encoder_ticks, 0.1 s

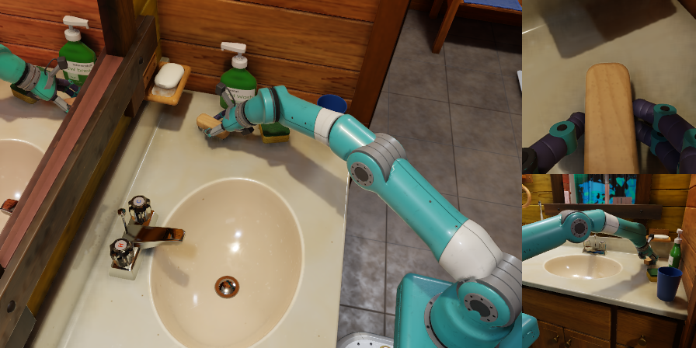R joints 33 67 39 6 36 59, 667 -351 851, 65 -25 -72, -36 -93 0, 30, tips 0 -22 122, 10 23 123, -10 22 123. Torso joints 460. Camera 418 506 1749, 9 -63 -77, -97 -22 7
2419,2813,2496,2122,2454,2720,30,0,-22,122,10,23,123,-10,22,123,460

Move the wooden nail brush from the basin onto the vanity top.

2419,2808,2491,2114,2467,2723,36,0,-25,122,10,26,123,-10,26,123,460
